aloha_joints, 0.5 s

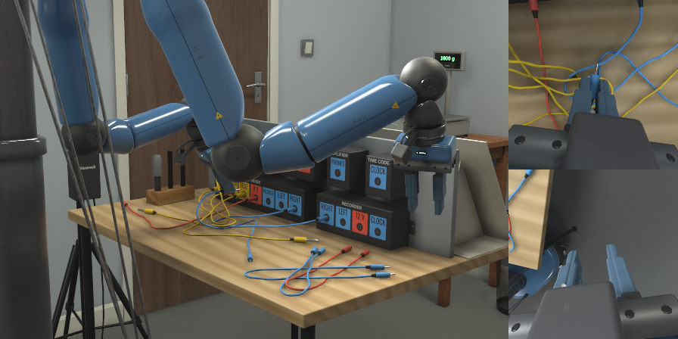R joints 39 16 104 15 -112 -61, 463 -459 212, 23 12 -97, 48 -88 0, 34. L joints 12 0 102 10 -79 -24, 518 265 108, 41 -9 -91, -22 -98 0, 10. Torso joints 741. Base. Camera -463 -1266 500, 56 81 -19, 82 -57 0
[0.201, -0.002, 1.776, 0.178, -1.380, -0.419, 0.11, 0.681, 0.271, 1.807, 0.258, -1.962, -1.065, 0.36, 0.741, 0.000, 0.000, 0.000]

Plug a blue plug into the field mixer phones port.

[0.147, 0.220, 1.359, 0.042, -1.151, -0.093, 0.00, 0.681, 0.271, 1.806, 0.258, -1.962, -1.065, 0.36, 0.741, 0.000, 0.000, 0.000]
